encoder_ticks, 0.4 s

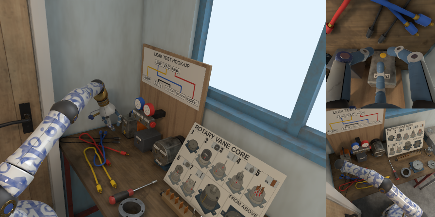R joints -20 58 25 42 -40 75 -6, 687 263 890, 31 -15 -94, 67 73 11, 32, tips 0 -24 147, 21 12 147, -21 12 147. Torso joints 420. Base. Camera -35 -638 1536, 72 56 -41, 65 -75 10
1822,2709,2336,2521,1595,2896,1977,32,0,-24,147,21,12,147,-21,12,147,420,0,0,2048

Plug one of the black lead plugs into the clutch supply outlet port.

1834,2728,2361,2526,1565,2880,1989,33,0,-24,147,21,12,147,-21,12,147,419,0,0,2048
